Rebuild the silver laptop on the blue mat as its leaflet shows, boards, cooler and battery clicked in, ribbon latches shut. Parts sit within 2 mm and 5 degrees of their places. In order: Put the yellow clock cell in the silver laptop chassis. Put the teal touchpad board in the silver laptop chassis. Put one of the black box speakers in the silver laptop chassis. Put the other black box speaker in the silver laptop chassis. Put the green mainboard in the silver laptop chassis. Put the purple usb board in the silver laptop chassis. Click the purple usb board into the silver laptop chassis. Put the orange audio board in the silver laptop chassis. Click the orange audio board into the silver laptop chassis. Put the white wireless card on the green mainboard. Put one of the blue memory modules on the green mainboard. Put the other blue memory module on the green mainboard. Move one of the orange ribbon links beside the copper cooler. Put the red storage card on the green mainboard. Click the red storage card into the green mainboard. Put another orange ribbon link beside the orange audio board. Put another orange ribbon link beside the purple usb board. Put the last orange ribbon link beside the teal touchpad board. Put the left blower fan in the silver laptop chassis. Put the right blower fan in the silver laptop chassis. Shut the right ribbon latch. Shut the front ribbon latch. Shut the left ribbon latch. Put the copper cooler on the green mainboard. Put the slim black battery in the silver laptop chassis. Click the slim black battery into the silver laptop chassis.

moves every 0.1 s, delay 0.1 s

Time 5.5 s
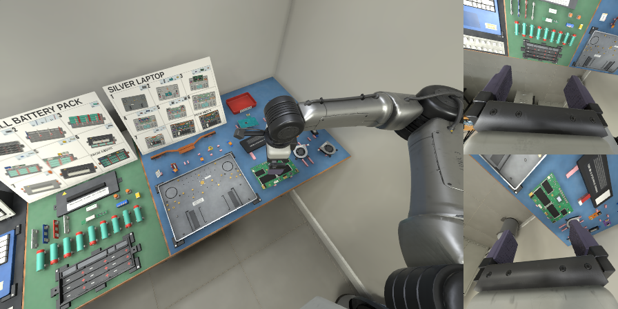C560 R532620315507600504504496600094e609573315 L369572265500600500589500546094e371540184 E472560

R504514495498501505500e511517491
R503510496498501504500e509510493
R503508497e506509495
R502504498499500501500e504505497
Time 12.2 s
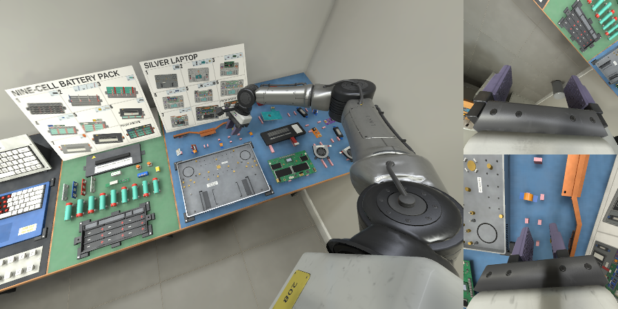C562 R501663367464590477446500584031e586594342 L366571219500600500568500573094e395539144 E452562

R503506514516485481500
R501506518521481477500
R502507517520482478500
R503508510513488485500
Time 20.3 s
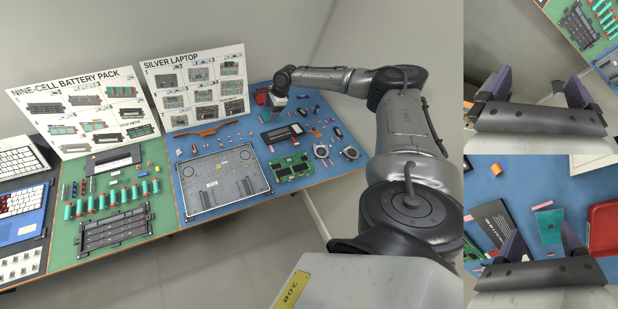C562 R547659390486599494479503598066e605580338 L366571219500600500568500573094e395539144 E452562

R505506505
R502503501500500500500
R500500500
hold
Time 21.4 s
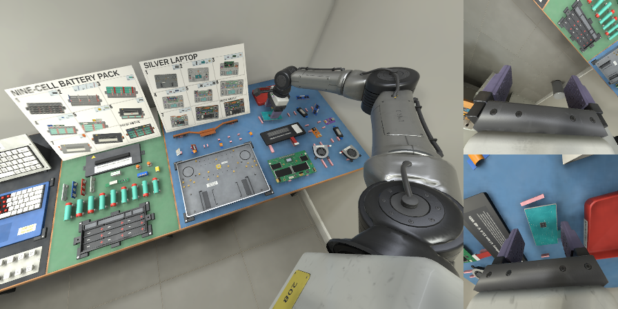C562 R549663394486599494480503598066e602583339 L366571219500600500568500573094e395539144 E452562

R500511500500500499500
R499511500
R498510500500500500500
R498509499
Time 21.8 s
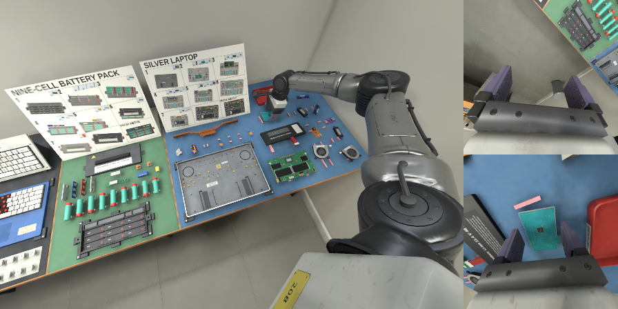C562 R548668394487599494481503598066e599586339 L366571219500600500568500573094e395539144 E452562

R500506499
R500503500
hold
hold
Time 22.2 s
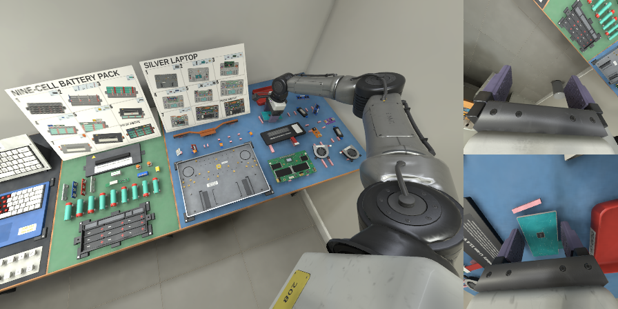C562 R548671394487599494481503598066e599587339 L366571219500600500568500573094e395539144 E452562

R500500500500500500486
hold
hold
hold
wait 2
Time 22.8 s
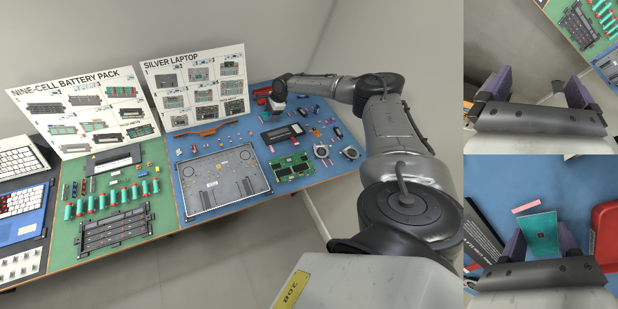C562 R548671394486599494481503598055e599587339 L366571219500600500568500573094e395539144 E452562

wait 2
R501488500
R500476498
R494468487
R485470472500499499500
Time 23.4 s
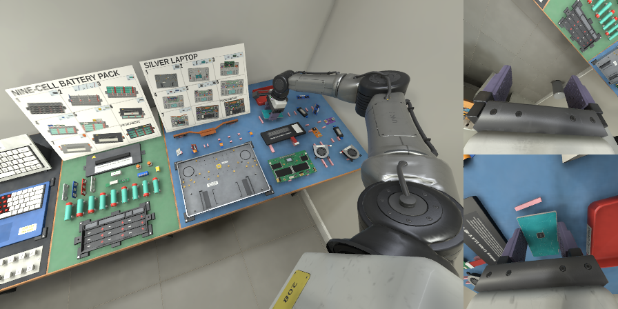C562 R548666394486599495481503598055e601585339 L366571219500600500568500573094e395539144 E452562

R475478456500498498500
R469488445500498497500
R466494439501498498500
R465496438501498498500
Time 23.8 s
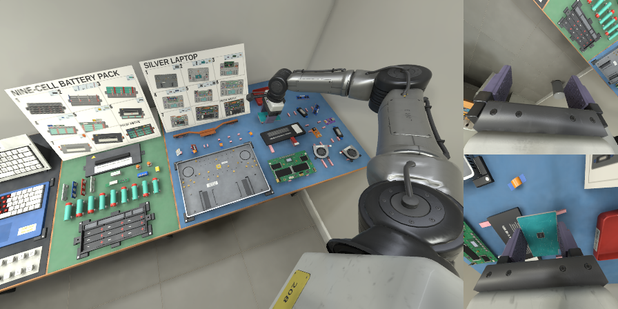C562 R539657378489599495479502598055e606580337 L366571219500600500568500573094e395539144 E452562

R465497438500498498500e489503505
R465498438500498498500
R465499438500498498500
R466501438500498497500
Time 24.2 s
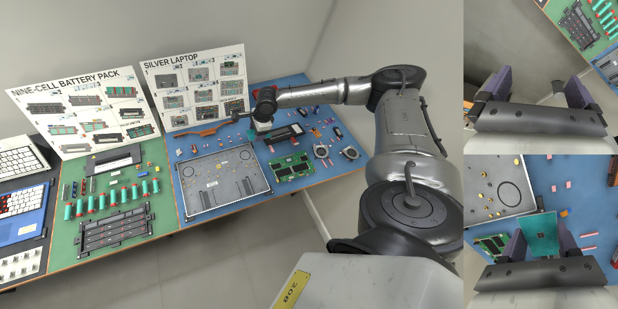C562 R525655353492600497477501597055e603581338 L366571219500600500568500573094e395539144 E452562

R466502438501498497500
R465503438501497498500
R466504439501498498500
R467505440501498498500e448526505
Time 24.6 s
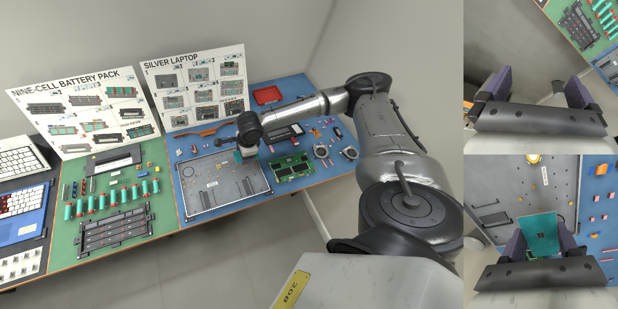C562 R510656328496600498474501596055e590590342 L366572219500600500568500573094e395539144 E452562

R468505442501498498500e445526502
R470506447500498498500e446525498
R477512459500499498500
R485518472500499499500
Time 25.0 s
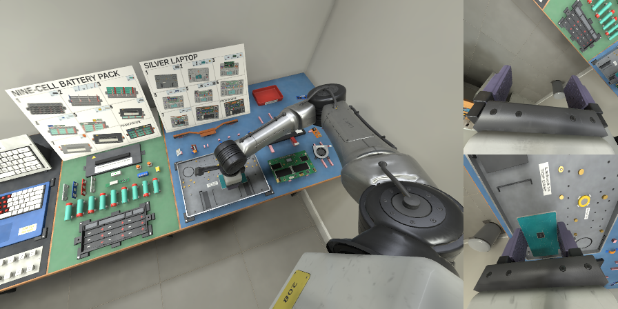C562 R497658304499600499471500596055e569600343 L366572219500600500568500573094e395539144 E452562

R493520486
R498517495
R500510500
hold
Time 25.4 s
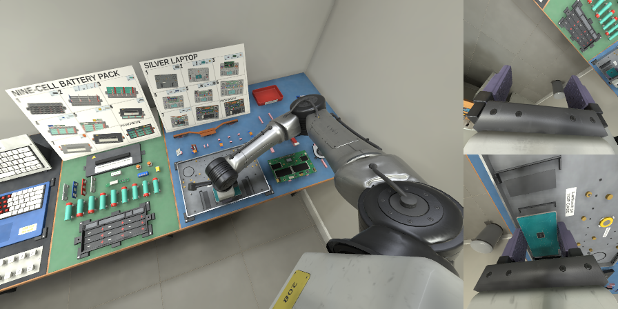C562 R492665297500600499470501595055e561607341 L366572219500600500568500573094e395539144 E452562

hold
hold
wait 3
R500501500501500500500
R500502500
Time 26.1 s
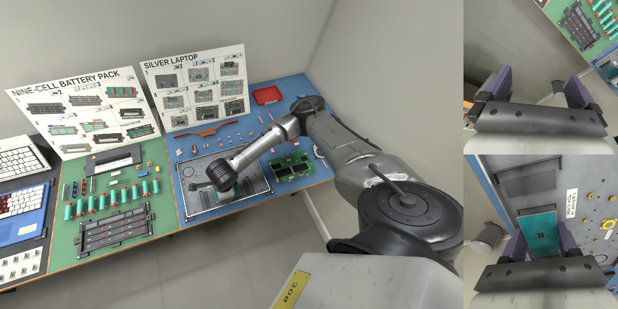C562 R492666297500600499470501595055e561608340 L366572219500600500568500573094e395539144 E452562

R500504500
R500506500
R500507500
R500506500
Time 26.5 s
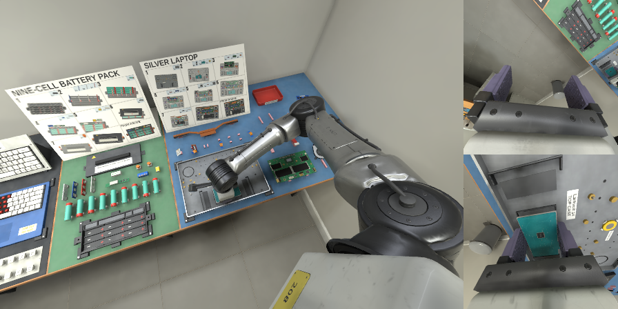C562 R492668297500600500470500595055e561608340 L366572219500600500568500573094e395539144 E452562

R500504500
R500503500
hold
hold
